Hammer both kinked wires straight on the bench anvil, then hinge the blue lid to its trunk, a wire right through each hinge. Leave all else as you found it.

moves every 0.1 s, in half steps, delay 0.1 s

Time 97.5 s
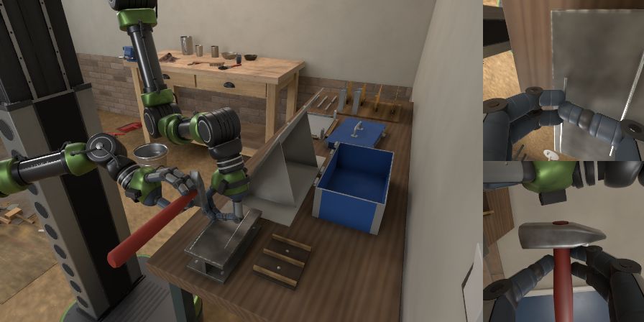C530 R470593374587490452496401514014t500483645i512514645m488514646e337584383 L482622391467594499582528449000t500503627i512493630m488494630e437587469

R487424493491498484500 Lt500488492i500514493
R461390496488498482500 Lm500513492
R457462512497500495500
R467534520504502507500
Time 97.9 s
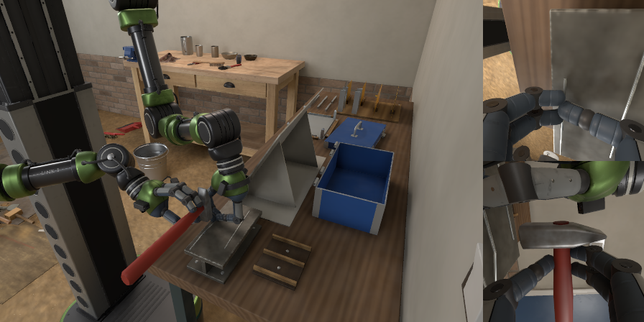C530 R471599375587494451499401512014t500483645i512514645m488514646e338584383 L482623391467594499582528449000t500503627i512493630m488494630e437587469

R483542516 Lt500487491i500514493
hold
Lt500486490i500515492m500514492
hold
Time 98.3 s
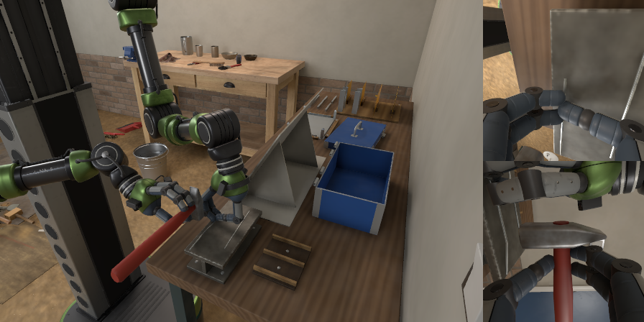C530 R467604378587497451502401510014t500483645i512514645m488514646e337583381 L482623391467595500582528449000t500503627i512493630m488494630e437587468

hold
R510446485494498489500 L496516505509500495500t500485489i500516491m500515491
R518402470489496479500 L496516505515500490500
R518400470489496479500
